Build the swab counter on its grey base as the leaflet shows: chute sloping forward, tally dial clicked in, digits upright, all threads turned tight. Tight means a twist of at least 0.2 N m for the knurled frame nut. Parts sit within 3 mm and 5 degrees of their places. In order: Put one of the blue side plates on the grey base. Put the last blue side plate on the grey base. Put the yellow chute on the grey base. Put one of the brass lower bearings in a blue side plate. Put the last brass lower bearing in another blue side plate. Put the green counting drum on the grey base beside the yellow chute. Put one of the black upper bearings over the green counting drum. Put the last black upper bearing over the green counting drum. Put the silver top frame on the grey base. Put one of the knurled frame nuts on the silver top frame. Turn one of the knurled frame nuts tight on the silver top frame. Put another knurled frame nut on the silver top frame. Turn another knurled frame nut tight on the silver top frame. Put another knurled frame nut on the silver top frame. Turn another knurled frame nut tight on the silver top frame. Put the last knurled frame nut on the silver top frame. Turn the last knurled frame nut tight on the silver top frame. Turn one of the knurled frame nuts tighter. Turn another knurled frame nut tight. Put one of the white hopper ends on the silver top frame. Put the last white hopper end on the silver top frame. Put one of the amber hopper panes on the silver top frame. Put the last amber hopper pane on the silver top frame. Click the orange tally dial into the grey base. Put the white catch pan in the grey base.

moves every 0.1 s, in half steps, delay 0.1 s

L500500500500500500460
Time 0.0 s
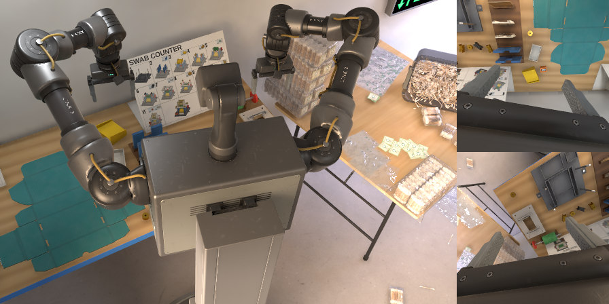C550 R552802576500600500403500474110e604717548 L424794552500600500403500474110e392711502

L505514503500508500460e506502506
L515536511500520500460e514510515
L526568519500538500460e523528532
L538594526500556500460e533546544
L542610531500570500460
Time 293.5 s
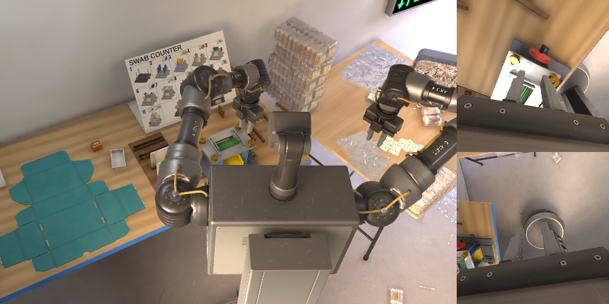C550 R635812529500600500573500432028e681731490 L537851570499600501575501434029e492761532

L520518465498484499500
hold
L502502497500498500500
hold
hold
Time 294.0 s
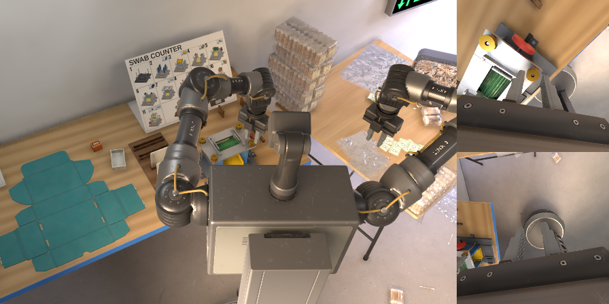C550 R635812529500600500573500432028e681731490 L540854564500600500582500443029e492763533

L499508497
L499516497
L498522496
L498520499
L497516501
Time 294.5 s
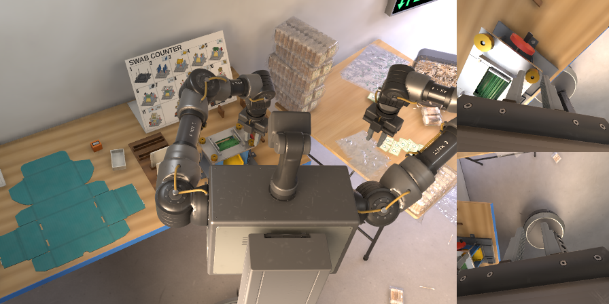C550 R635812529500600500573500432028e681731490 L540857564500600500582500443029e492765533

L499512502
L500506500
hold
hold
hold
L500500500500510500471
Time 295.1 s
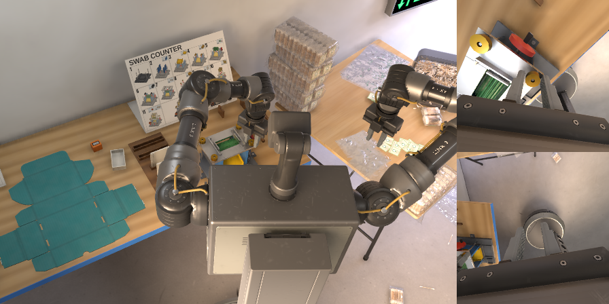C550 R635812529500600500573500432028e681731490 L540859564500600500582500443029e492767533

L500500500500516500500
L500500500500516500500
L500500500500510500500
hold
hold
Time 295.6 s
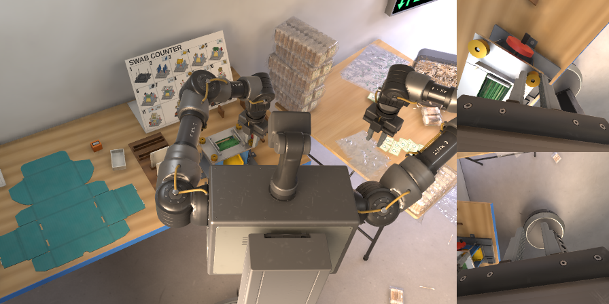C550 R635812529500600500573500432028e681731490 L540859564500600500576500435023e493766533

hold
hold
L500500500500542500504
L500500500500578500500
L498500499500568500500
L498498499500534500504
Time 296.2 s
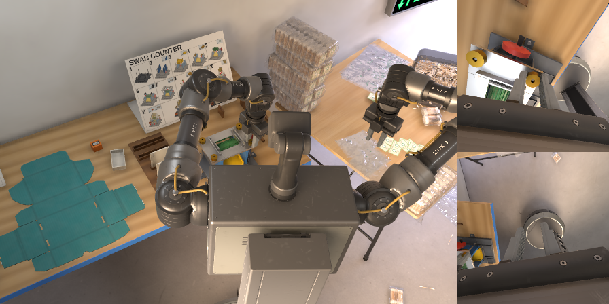C550 R635812529500600500573500432028e681731490 L540859564500600500553500415024e493764533

hold
hold
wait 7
L498496499500500500510
L498498499500500500505
hold
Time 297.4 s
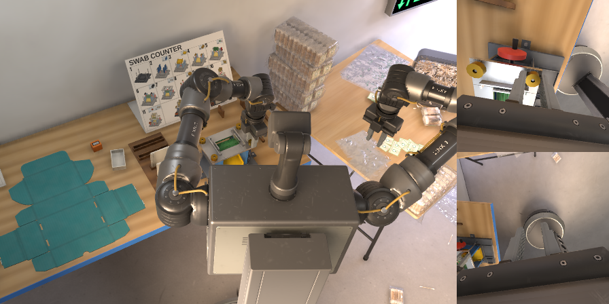C550 R635812530500600500573500432028e681731490 L540859564500600500546500411027e493763533

hold
L498490499
L494474499
L487466499
L476470498
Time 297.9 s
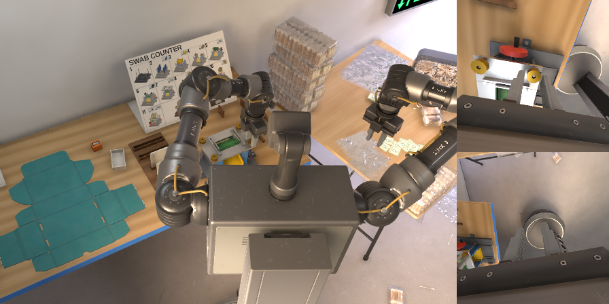C550 R635812530500600500573500432028e681731490 L539855564500600500546500411029e491760532

L455480495
L427488495
L396496494500498500500
L374500491
L361500490500496500500
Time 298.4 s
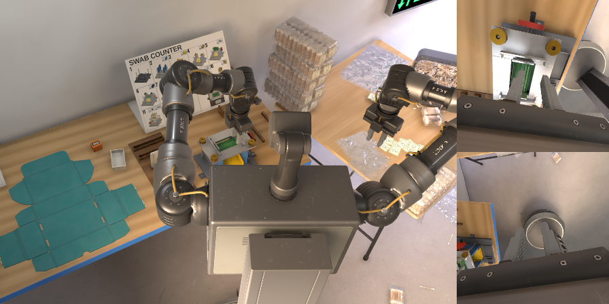C550 R635812530500600500573500432028e681731490 L519852562500600500547500412029e472757532

L359498489
L365502490e389486469
L370506490498498499500e398490465
L371514491e402500462
L370522490500498500500e403514461
